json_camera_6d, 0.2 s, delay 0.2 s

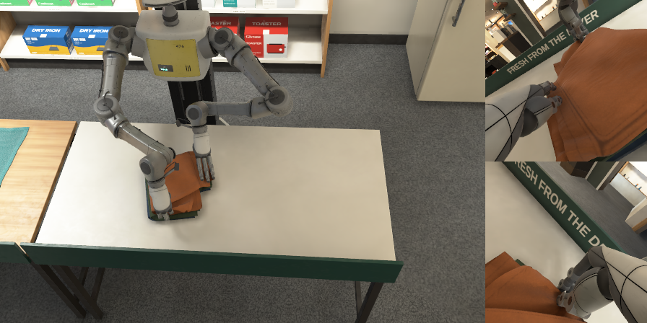R -293 197 1927, 1 47 88, 21 86 -46, 0, tips 17 44 134, 26 55 136, 6 60 134, -12 52 131. L -177 6 2108, 3 61 79, -20 -77 60, 39, tips 30 -105 101, 28 -155 104, 4 -165 111, -19 -156 105. Base. Camera 1693, -4 -61 -79
{"right": {"position": [-0.293, 0.197, 1.927], "rotation": [0.978, -0.188, 0.094, 0.210, 0.862, -0.461], "gripper": 0.000, "thumb": [0.017, 0.044, 0.134], "index": [0.026, 0.055, 0.136], "middle": [0.006, 0.060, 0.134], "ring": [-0.012, 0.052, 0.131]}, "left": {"position": [-0.177, 0.006, 2.108], "rotation": [-0.979, 0.177, -0.104, -0.204, -0.774, 0.600], "gripper": 0.039, "thumb": [0.030, -0.105, 0.101], "index": [0.028, -0.155, 0.104], "middle": [0.004, -0.165, 0.111], "ring": [-0.019, -0.156, 0.105]}, "base": [0.000, 0.000, 0.000]}

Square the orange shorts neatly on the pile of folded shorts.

{"right": {"position": [-0.279, 0.197, 1.927], "rotation": [0.977, -0.191, 0.093, 0.212, 0.830, -0.517], "gripper": 0.000, "thumb": [0.023, 0.085, 0.109], "index": [0.017, 0.026, 0.120], "middle": [0.006, 0.052, 0.130], "ring": [-0.012, 0.052, 0.131]}, "left": {"position": [-0.176, 0.007, 2.110], "rotation": [-0.977, 0.182, -0.109, -0.211, -0.781, 0.588], "gripper": 0.037, "thumb": [0.030, -0.104, 0.101], "index": [0.028, -0.154, 0.104], "middle": [0.002, -0.162, 0.114], "ring": [-0.020, -0.156, 0.105]}, "base": [0.000, 0.000, 0.000]}
